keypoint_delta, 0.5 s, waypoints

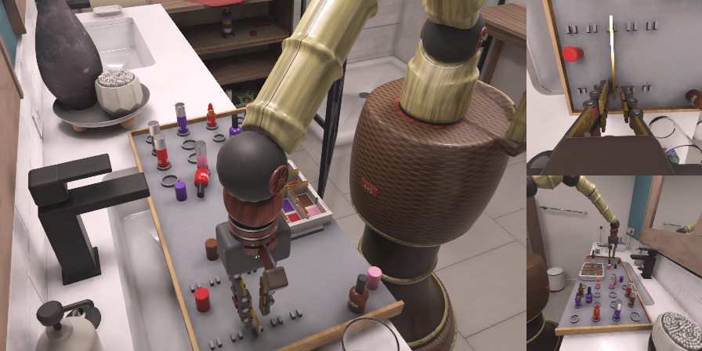R -14 579 392, 0 100 0, 92 0 38, 20. Base. Camera 648, 0 63 78, 100 0 0

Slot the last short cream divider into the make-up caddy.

R501512500499500500499500500 B500500500
